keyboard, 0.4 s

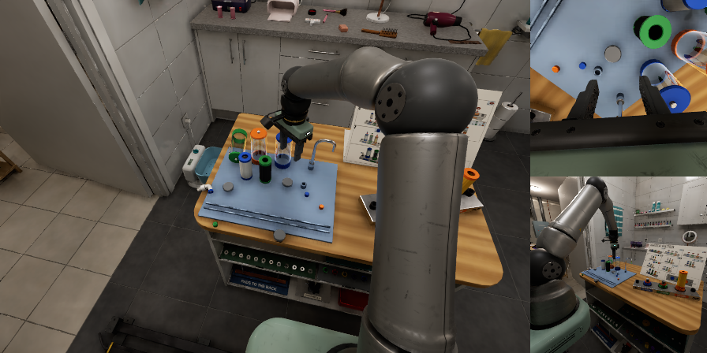R 76 555 565, 0 100 0, -61 0 80, 52. Base. Camera 712, 0 77 64, 100 0 0

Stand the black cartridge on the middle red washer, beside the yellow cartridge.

> a68 f23 w10
